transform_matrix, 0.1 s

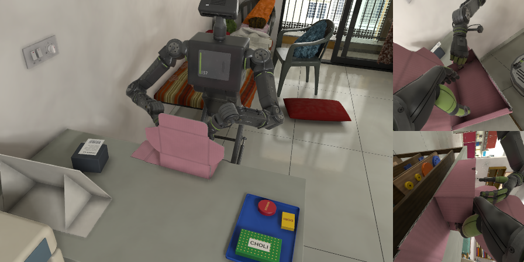R 510 -91 814, 74 2 -67, 6 99 10, 0, tips 11 43 121, 16 55 125, 7 45 63, -10 43 56, -22 42 51. L 508 68 888, 0 -2 -100, -3 100 -2, 78, tips 15 0 124, 21 -93 125, 4 -93 125, -13 -93 121, -28 -95 107. Base. Camera 1591 382 1703, -80 -25 -55, -31 95 3
right matrix: -0.665 0.062 0.744 0.510 0.119 0.993 0.023 -0.091 -0.737 0.104 -0.668 0.814; gripper: 0.000; thumb: 0.011 0.043 0.121; index: 0.016 0.055 0.125; middle: 0.007 0.045 0.063; ring: -0.010 0.043 0.056; little: -0.022 0.042 0.051
left matrix: -0.999 -0.033 -0.002 0.508 -0.033 0.999 -0.024 0.068 0.003 -0.024 -1.000 0.888; gripper: 0.078; thumb: 0.015 0.000 0.124; index: 0.021 -0.093 0.125; middle: 0.004 -0.093 0.125; ring: -0.013 -0.093 0.121; little: -0.028 -0.095 0.107
base: 0.000 0.000 0.000

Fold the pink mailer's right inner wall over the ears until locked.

right matrix: -0.666 0.062 0.743 0.510 0.116 0.993 0.022 -0.091 -0.737 0.101 -0.669 0.813; thumb: 0.015 0.058 0.114; index: 0.020 0.036 0.116; ring: -0.011 0.042 0.056; little: -0.021 0.041 0.051
left matrix: -0.999 -0.033 -0.003 0.509 -0.033 0.999 -0.032 0.072 0.004 -0.032 -0.999 0.852; ring: -0.013 -0.094 0.121
